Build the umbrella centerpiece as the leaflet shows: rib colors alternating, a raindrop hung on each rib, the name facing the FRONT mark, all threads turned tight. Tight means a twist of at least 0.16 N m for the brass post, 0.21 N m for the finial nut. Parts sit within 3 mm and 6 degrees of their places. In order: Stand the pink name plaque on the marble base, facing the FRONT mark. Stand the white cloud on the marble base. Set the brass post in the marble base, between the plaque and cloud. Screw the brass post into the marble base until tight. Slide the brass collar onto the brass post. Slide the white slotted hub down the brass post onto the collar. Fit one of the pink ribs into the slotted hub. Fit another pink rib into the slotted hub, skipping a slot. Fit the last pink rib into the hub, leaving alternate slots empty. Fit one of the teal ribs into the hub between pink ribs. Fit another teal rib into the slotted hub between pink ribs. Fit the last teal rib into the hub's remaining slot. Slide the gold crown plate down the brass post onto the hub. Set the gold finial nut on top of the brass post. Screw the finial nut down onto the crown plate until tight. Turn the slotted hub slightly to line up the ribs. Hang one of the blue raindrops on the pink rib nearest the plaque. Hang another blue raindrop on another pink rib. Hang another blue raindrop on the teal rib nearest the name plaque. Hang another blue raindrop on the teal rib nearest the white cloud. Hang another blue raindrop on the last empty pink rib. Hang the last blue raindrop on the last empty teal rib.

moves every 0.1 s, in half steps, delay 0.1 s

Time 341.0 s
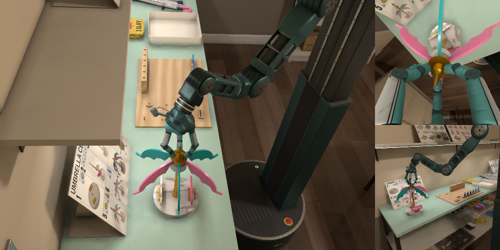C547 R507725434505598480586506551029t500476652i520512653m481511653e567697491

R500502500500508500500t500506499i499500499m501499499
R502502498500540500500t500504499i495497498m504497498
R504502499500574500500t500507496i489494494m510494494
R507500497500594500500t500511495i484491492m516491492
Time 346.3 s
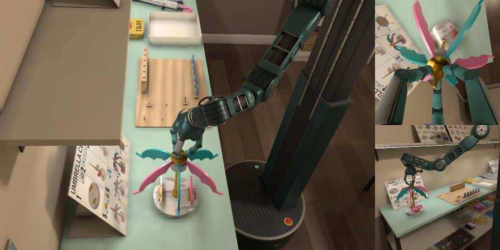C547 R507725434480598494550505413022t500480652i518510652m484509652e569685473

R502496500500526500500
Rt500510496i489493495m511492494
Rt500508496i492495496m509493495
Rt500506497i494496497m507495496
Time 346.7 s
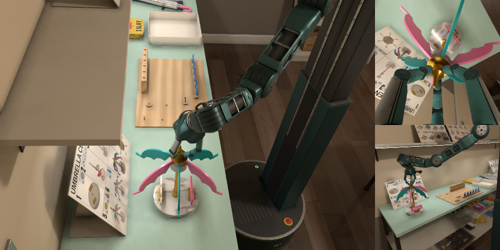C547 R507725434479598499532505405023t500480652i518510652m484509652e566677469

Rt500502499i498499499m503498499
R502496500500492500500t500499500i501500500m500500499
R502498502500460500500t500499500m499500500
R502498502500424500500t500499500i501501500m499501500
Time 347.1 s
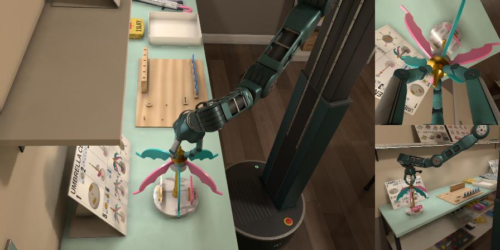C547 R507725434480598498536505407026t500478652i519511652m483510653e566677469

R499500504500404502500t500498500i502501500m498501500
R499500504500400502500t500498500m498501500
R497502506500398500500
R497500504500398500500m497502500
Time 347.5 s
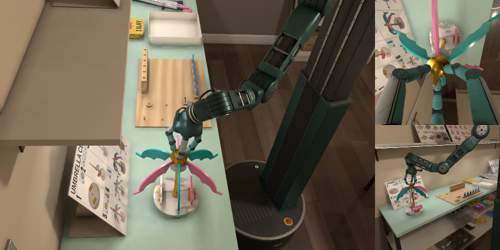C547 R507725434485598485586505449030t500476653i520512652m481511652e571691478

R495500503500400500500
R496500501500400500500i501501500
R496500501500400500500t500499500
R498500502498406500500
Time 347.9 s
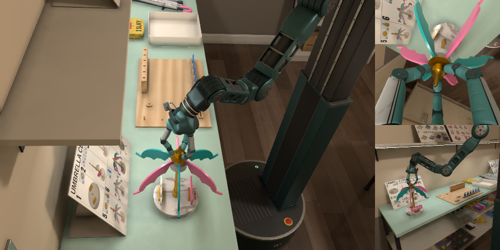C547 R507725434498598480598505518032t500475653i521512652m479512652e570697487

R498500502498438500500
hold
hold
hold
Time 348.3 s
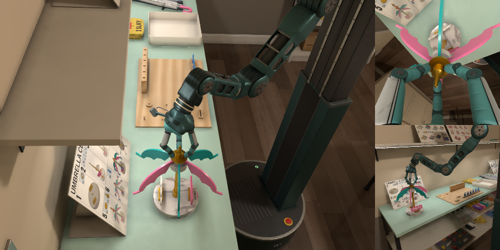C547 R506725434506598480585506552034t500474653i522513652m478512652e566696491

hold
hold
Rt500505500i497498500m504497500
hold
Rt500505500i497498500
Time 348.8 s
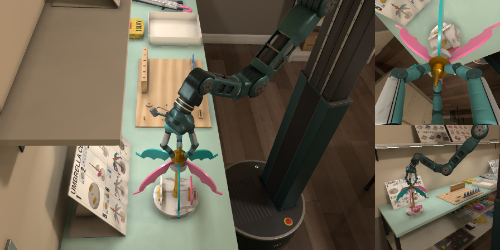C547 R506725434506598480586505551033t500475653i522512652m479512653e566696491

R500500500500508500500t500505500i496498500m505497500
R502500500500540500500t500501500m501500500
R504502499500574500500t500503499i497498499m505497498
R504502499500594500500t500508496i492495495m511494494
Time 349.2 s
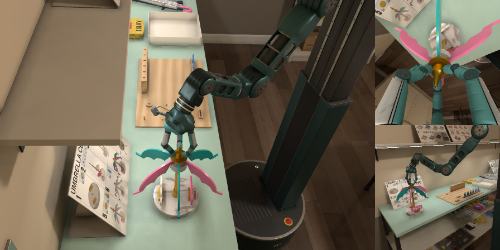C547 R506725434504598480591505542025t500480653i519511653m482510653e567697491

R505500497500600500500t500513494i486492492m516491491
R505500497502602500500
R503498496502602500500
R503498496502602500500
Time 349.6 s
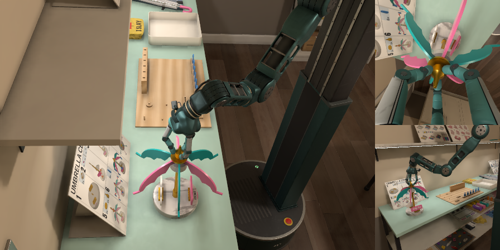C547 R507725434490598481597505475022t500481652i517510651m483510652e572696484

R503498494500602500500
R503498494500602500500
R503498496500594500500
R502498498502562500500
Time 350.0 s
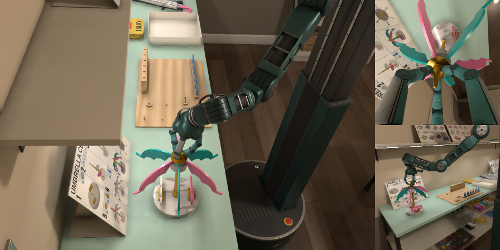C547 R507725434480598492557505418022t500481652i517510651m483510652e569685474

hold
Rt500508497i492495497m510494495
hold
Rt500506497i494497497m508495496
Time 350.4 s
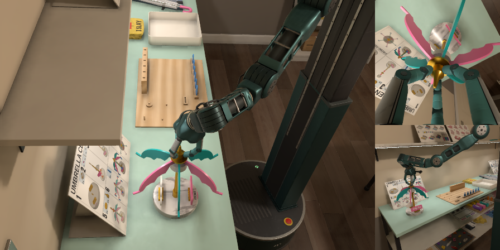C547 R507725434479598499533506406022t500481652i517510651m483510652e566677469

Rt500502499i498499499m503498499
R500500498500494500500t500499500i500500499m499500500
R500500498500462500500t500499500i501500500
R500500500500424500500t500499500i501501500m498501500
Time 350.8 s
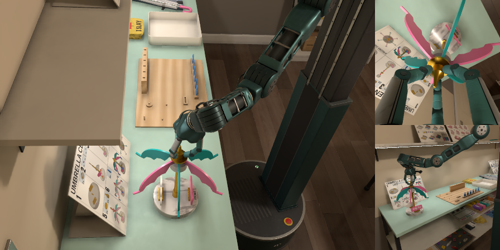C547 R507725434479598498534506406025t500479653i518511652m482510653e566677469

R499500504500404500500t500499499i502501500m498501500
R499500506500400500500t500498499i503502500m497502500
R497500504500400500500i502501500
R497500504500398500500i501500500
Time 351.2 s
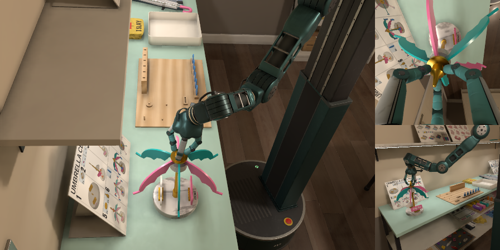C547 R507725434484598487581505442029t500477652i520512651m480511652e571691478

R495500503500400500500t500499500m499501500
R497500504498400500500i500500501
R498500502498400500500
R496500501498406502500i501500501
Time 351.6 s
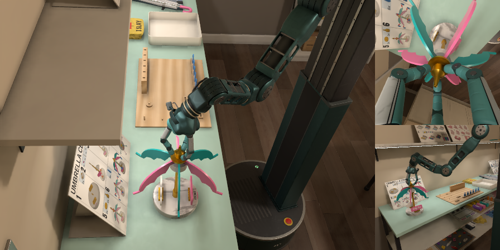C547 R507725434497598480599505509032t500475652i521512652m479512652e570697488

R496500501498438502500
hold
hold
hold
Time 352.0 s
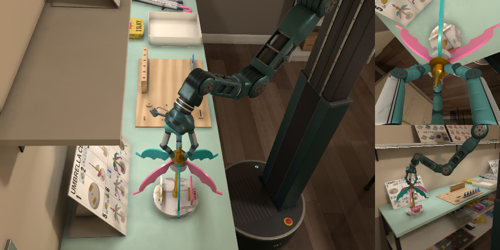C547 R506725434505598479586506551033t500475652i521512653m479512652e566697491

hold
Rt500502500i497499500m502499500
Rt500504500i496497500m504498500
Rt500504500
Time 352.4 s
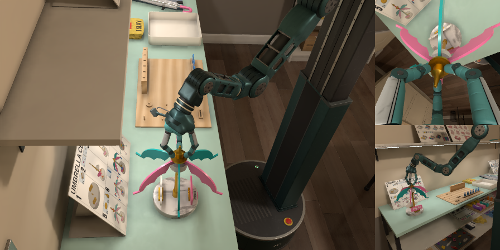C547 R506725434505598479586506551031t500476652i521512653m479512652e566697491

R500500500502508500500t500504500i495497500m504497500
R502500498502540500500t500504501i500500499m505497500
R504500499500574498500t500502500m500500499
R504502499500594500500t500504498i493496497m507496497
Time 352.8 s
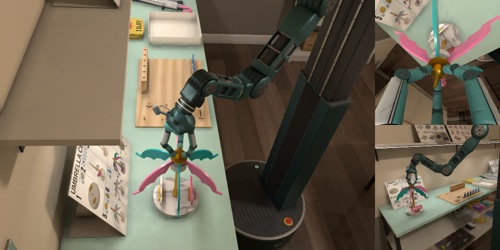C547 R506725434502598479594506535025t500480653i519511653m482510653e568697491

R504502499500600500500t500508496i486492494m511494494
R505500497500600500500t500512494i482490492m516491492
R503500496500602500500i485491492
R503500496502602500500
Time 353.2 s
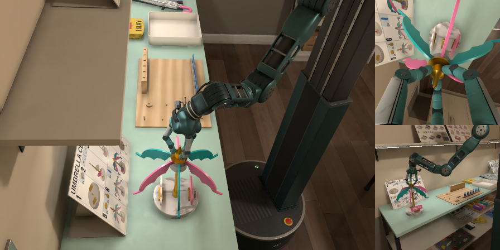C547 R507725434489598482594505467022t500480652i517510652m483510652e572696484

R503498494502600500500
R503498494502600500500i486492493
R501498496500596500500
R502498498500562500500
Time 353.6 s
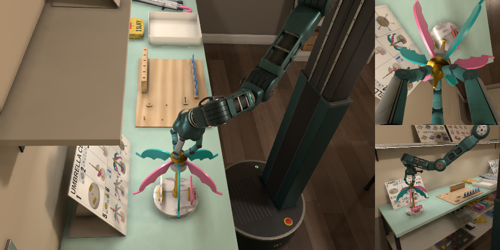C547 R507726434479598494550505413022t500480652i517510652m483510652e569685474

hold
R502498500500504498500
hold
hold
